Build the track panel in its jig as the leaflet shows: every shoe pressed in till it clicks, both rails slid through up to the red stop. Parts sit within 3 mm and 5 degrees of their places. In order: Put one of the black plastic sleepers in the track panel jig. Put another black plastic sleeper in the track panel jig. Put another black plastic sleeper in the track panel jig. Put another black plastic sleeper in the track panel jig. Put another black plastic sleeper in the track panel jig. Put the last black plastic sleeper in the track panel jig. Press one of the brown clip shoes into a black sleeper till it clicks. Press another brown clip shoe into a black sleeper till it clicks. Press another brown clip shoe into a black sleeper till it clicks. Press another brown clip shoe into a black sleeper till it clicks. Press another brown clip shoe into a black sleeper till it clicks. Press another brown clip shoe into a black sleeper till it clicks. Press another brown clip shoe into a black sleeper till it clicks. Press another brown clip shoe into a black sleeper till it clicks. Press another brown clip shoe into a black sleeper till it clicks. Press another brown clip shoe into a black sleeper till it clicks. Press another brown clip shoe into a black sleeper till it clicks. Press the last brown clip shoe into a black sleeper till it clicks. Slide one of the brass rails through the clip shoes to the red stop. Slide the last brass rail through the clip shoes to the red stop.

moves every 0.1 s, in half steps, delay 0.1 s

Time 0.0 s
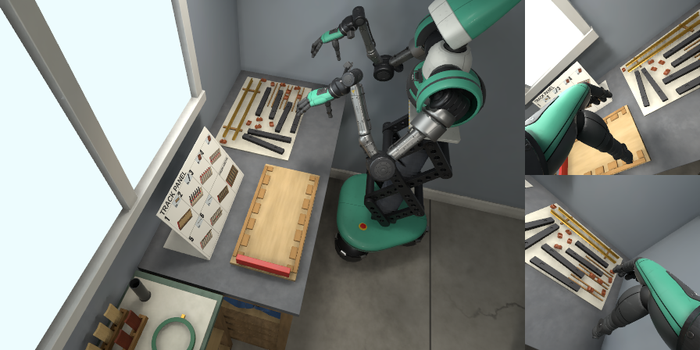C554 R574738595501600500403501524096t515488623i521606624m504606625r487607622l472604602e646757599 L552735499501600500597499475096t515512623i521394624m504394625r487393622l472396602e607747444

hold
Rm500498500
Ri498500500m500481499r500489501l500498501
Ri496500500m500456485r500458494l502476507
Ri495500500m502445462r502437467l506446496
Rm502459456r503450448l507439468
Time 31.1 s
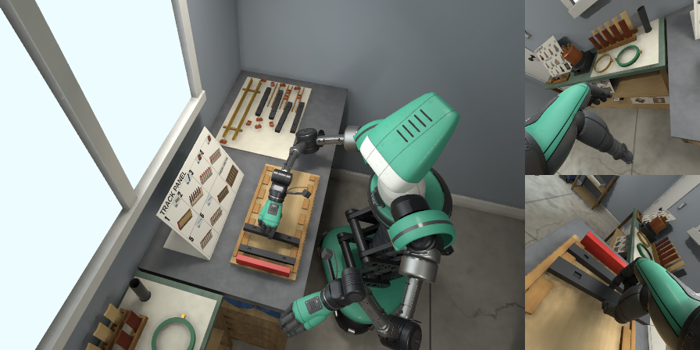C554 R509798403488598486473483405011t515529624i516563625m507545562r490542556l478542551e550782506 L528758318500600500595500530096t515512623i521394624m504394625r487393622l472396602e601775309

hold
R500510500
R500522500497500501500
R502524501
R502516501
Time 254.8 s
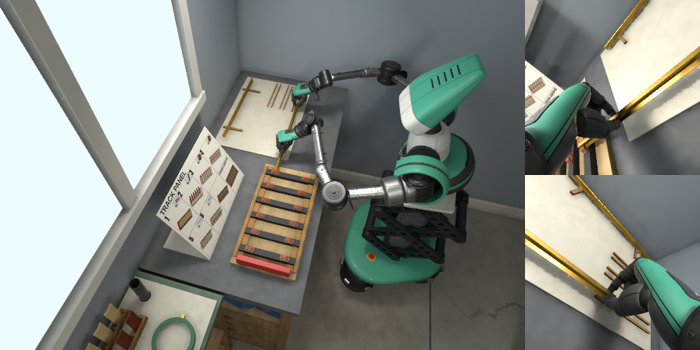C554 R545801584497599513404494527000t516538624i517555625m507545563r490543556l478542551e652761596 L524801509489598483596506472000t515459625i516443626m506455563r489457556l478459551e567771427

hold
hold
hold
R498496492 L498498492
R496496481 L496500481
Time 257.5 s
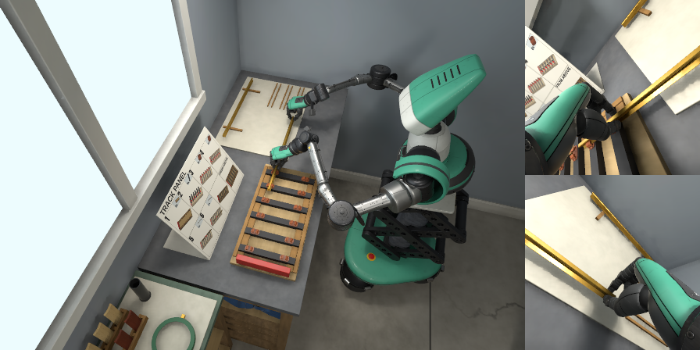C554 R538801561497599513404494527000t516538624i517555625m507545563r490543556l478542551e638761589 L517801485489598482596506472000t515462625i516439626m506455563r489457556l478459551e570770405

R497498486 L501454484t500512500i499492500m500501508r500502507l501502506
R496498481499500502500 L507446471500498500500i500498500m500500505r500500504
R495498472496498502500 L513448441500496500500m500500506r500500504l500500503
R492498466494498501500 L519458411500494500500m500501503r500500502l500500502
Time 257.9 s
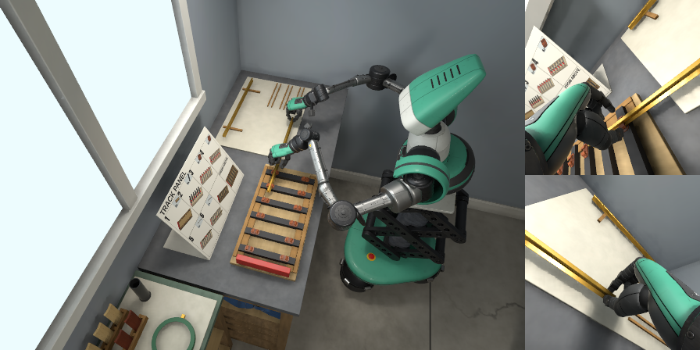C554 R537801558497599512404494527000t516538624i517555625m507545563r490543556l478542551e637762588 L517793482489598483596506472018t514476624i515429626m506456570r490459562l478461556e570768403

R489498456494500501500 L523472392501492498500m500500502r500500502e540478409
R488496451494500501500 L524480386501490498500m500500502l501501502e551474404
R486496449493500503500 L524484386498490499500r500501501l501500501
R487496452493500503500 L526484387498490499500r500501501
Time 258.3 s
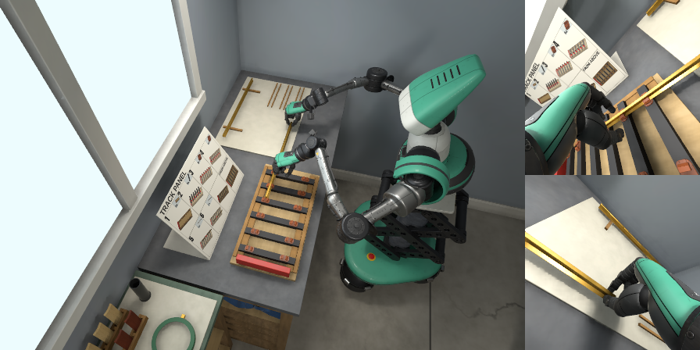C554 R535801550496600508404494526000t516538624i517555625m507545563r490543556l478542551e633763585 L521787462490598483597506477018t514476625i515430626m506457573r490458564l478461559e578763387

R487498452493500503500e479498478 L526482387498492499500
R487498452493500503500e479498478 L524482386499492497500r500501501
R488496451493500503500e479498478 L524482386499492497500
R488500451493498503500 L524484386499490497500
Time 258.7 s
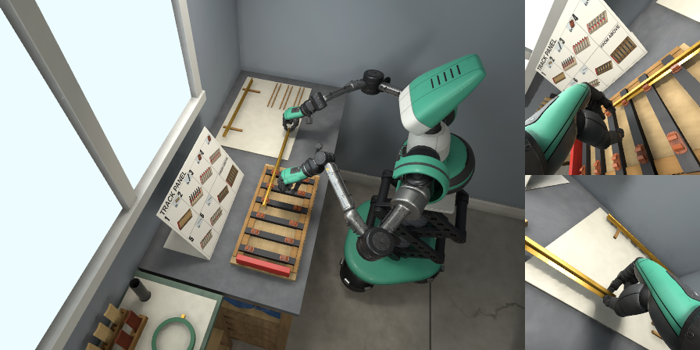C554 R532800540495600503404494527000t516539624i517555625m507545563r490543556l478542551e629763581 L526783440491598481598506483018t514476625i515430626m506457574r490460565l479461559e593757370

R487498452493498503500 L523482388500490500500
R487498452493500503500 L525482389500490500500
R489498456493500503500 L525484389500492500500
R490498462 L525484389498492499500
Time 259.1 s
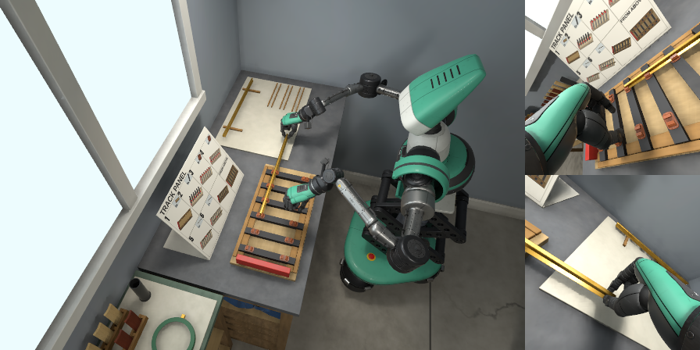C554 R529801530493600498404494526000t517539624i517555625m507545563r490543556l478542551e625764576 L531780417493598481599505490018t514476625i515430626m506457574r490460566l479461559e613748358

R492498473497500501500 L523484399498492499500e585478485
R496498481497500501500 L519486416500494500500
R500498490t501512495 L513490441500496500500
R501498496 L509494462500496500500
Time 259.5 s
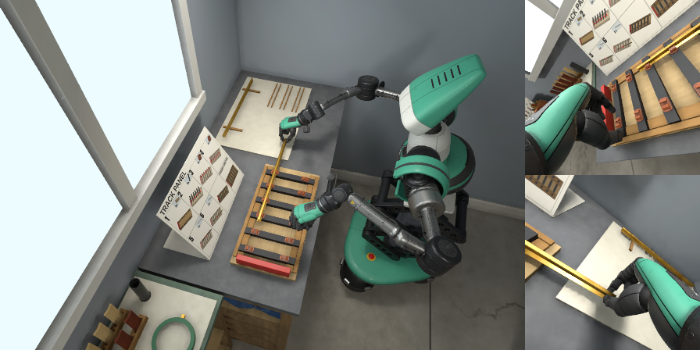C554 R528801524493600496404494526000t517539624i517555625m507545563r490543556l478542551e622764572 L535777397494598481600505495018t514476625i515430626m507457574r490460566l479461559e631742355

L504496483
hold
L501500498
hold
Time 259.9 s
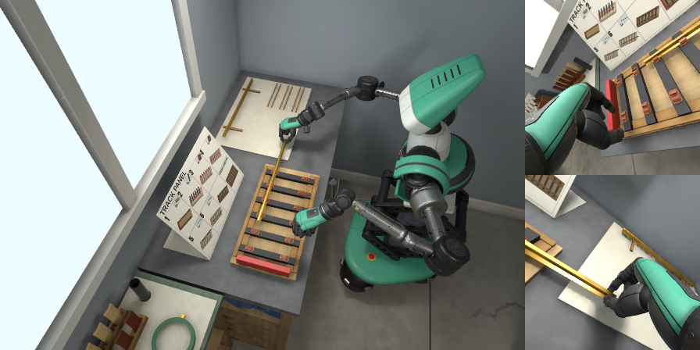C554 R527801524493600496404494526000t516538624i517555625m507545563r490543556l478542551e622764572 L536777392494598481600505496018t514476625i515430626m506457574r490460566l479461559e635741355

hold
hold
R500498500
R500500500
hold
hold
R500498500
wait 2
R498498492
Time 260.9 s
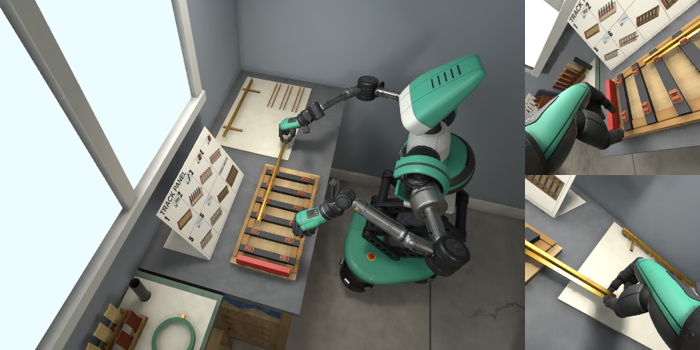C554 R527801524493600496404494526000t516538624i517555625m507545563r490543556l478542551e622764572 L536777392494598480600505496018t514476625i515430626m506457574r490460566l479461559e635741355

R497498483497500501500
R495498472
R492498466496500502500
R489498456493500503500
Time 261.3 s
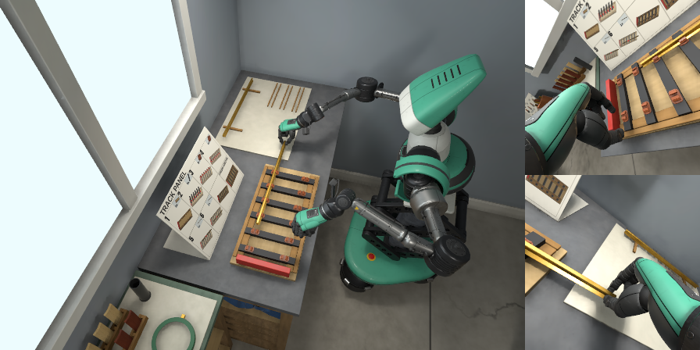C554 R526801520492600494404494526000t516538624i517555625m507545563r490543556l478542551e621765570 L536777392494598480600505496018t514476625i515430626m507457574r490460566l479461559e635741355

R487498452493500503500e482498473
R486498449493498503500e481496470
R487498448493498503500
R488498451493500503500
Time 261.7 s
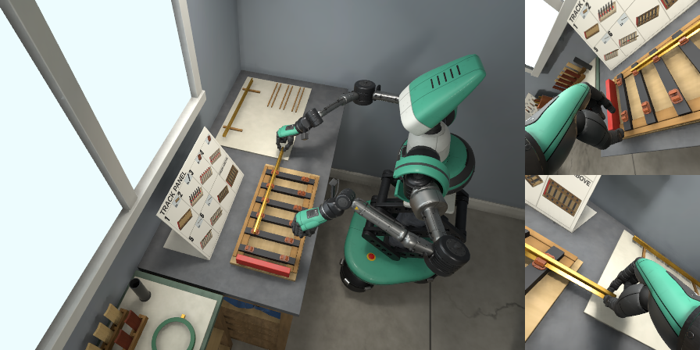C554 R523801510491599490404494526000t516539624i517555625m507545563r490543556l478542551e617765565 L536777392494598480600505496018t514476625i515430626m506457574r490460566l479461559e635742355

R487500448493500503500
R487500448493500503500
R487500448494500501500
R486500449494500501500
